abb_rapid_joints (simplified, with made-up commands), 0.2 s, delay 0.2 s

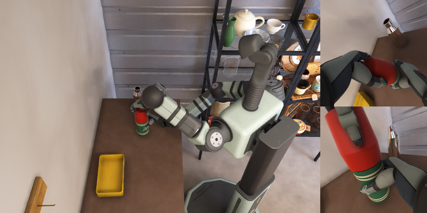R joints 63 -9 65 66 -19 48 -19, 524 246 74, 30 86 -40, 94 -33 0, 65, tips 13 1 105, 17 80 107, 4 76 105, -10 76 102. L joints 134 27 29 116 44 17 3, 522 238 178, 0 0 -100, -95 -30 0, 62, tips 14 -2 105, 18 -76 105, 3 -77 105, -11 -72 102. Torso joints 788. Base. Camera -346 823 1425, 51 -42 -76, -64 -77 0
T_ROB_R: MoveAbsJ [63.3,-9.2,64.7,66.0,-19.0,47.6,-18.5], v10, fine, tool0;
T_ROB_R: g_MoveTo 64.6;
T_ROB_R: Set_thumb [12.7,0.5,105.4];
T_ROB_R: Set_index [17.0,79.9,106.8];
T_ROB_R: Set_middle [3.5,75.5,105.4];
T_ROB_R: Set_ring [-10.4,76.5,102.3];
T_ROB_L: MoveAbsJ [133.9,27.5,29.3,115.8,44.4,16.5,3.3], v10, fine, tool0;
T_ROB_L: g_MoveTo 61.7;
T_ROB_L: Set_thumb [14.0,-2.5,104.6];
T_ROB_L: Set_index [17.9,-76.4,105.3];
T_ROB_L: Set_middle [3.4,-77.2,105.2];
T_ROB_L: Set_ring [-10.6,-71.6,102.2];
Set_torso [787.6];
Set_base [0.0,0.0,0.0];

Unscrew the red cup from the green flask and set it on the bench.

T_ROB_R: MoveAbsJ [63.1,-9.4,64.8,65.5,-18.7,47.5,-18.5], v10, fine, tool0;
T_ROB_R: g_MoveTo 49.4;
T_ROB_R: Set_thumb [12.8,49.6,97.4];
T_ROB_R: Set_index [16.6,54.4,107.8];
T_ROB_R: Set_middle [3.6,55.5,101.2];
T_ROB_R: Set_ring [-10.0,67.9,102.2];
T_ROB_L: MoveAbsJ [125.8,7.8,33.4,98.0,68.6,-8.5,52.0], v400, fine, tool0;
T_ROB_L: g_MoveTo 47.2;
T_ROB_L: Set_thumb [14.9,-34.6,99.7];
T_ROB_L: Set_index [17.0,-57.9,104.5];
T_ROB_L: Set_middle [3.4,-67.9,104.2];
T_ROB_L: Set_ring [-10.4,-68.5,102.1];
Set_base [0.0,-0.2,0.0];
